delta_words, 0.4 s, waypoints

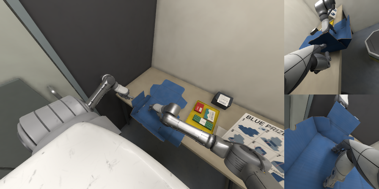R 105 710 379, -1 100 3, -64 -3 77, 104, tips 9 -9 132, 25 113 135, 6 113 135, -11 113 131. L -145 646 493, 1 100 8, -99 0 15, 0, tips 29 -91 94, 30 -158 102, 6 -44 69, -11 -41 63. Base. Head 39 50. Camera 1507, 0 77 64, 100 0 0

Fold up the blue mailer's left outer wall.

R down 8 near 2 tipnear 1 close 13t500503501i500499500m501496501r500500500 L right 1 up 68 away 12 tipaway 5 ccw 7 tipright 5t499500500i500495493m500500500r500500500 B500500500
